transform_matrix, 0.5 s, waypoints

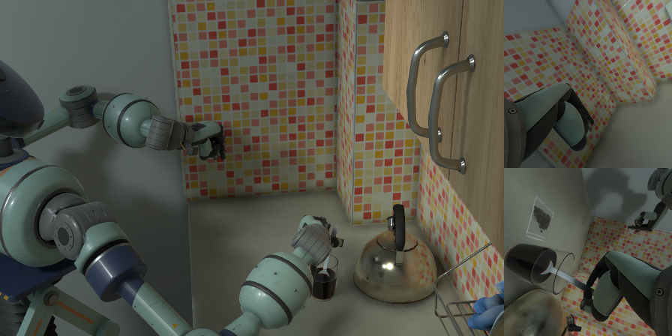R 533 -495 132, 90 -16 -41, 18 98 -1, 1, tips 18 34 107, 19 55 108, 6 44 67, -10 41 60. L 547 -147 236, 47 -1 -88, -88 -1 -47, 0, tips 21 -44 80, 17 -48 125, 6 -43 75, -10 -40 66. Camera -753 -1364 1065, 68 59 -44, 64 -77 -4
right matrix: -0.405 0.178 0.897 0.533 0.068 0.984 -0.165 -0.495 -0.912 -0.005 -0.410 0.132; gripper: 0.001; thumb: 0.018 0.034 0.107; index: 0.019 0.055 0.108; middle: 0.006 0.044 0.067; ring: -0.010 0.041 0.060
left matrix: 0.004 -0.883 0.469 0.547 -1.000 -0.009 -0.007 -0.147 0.010 -0.469 -0.883 0.236; gripper: 0.000; thumb: 0.021 -0.044 0.080; index: 0.017 -0.048 0.125; middle: 0.006 -0.043 0.075; ring: -0.010 -0.040 0.066

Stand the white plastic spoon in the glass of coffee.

right matrix: -0.405 0.180 0.896 0.530 0.070 0.984 -0.166 -0.494 -0.912 -0.005 -0.411 0.133; gripper: 0.005; thumb: 0.018 0.031 0.107; index: 0.018 0.060 0.108; middle: 0.006 0.044 0.068; ring: -0.010 0.041 0.061
left index: 0.017 -0.048 0.124; ring: -0.010 -0.040 0.067
